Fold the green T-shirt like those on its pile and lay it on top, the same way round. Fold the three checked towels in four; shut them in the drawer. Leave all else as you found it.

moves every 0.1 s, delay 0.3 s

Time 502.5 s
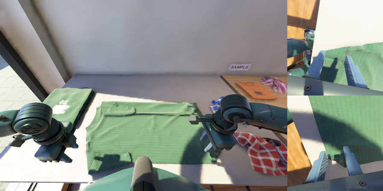C542 R558611299500600500503500600034e626552262 L430611292499600500502500600040e366543259 E500541

B500486501
B500494500
hold
hold
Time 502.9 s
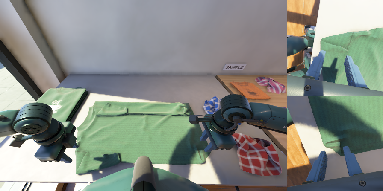C542 R558611299500600500503500600034e624552262 L430611292499600500502500600040e365543259 E500541

hold
hold
R502505500499500500500 L501505496
R504510500 L502512491
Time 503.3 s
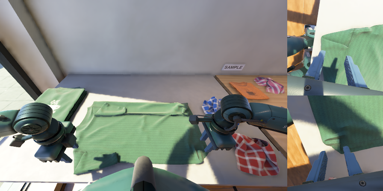C542 R558611299500600500503500600034e624552262 L430611292499600500502500600040e365543259 E500541

R506517500498500500500 L502520486
R507521500497500500497 L502525485
R506524500497500500500 L502528488
R505524500498500500497 L502528491
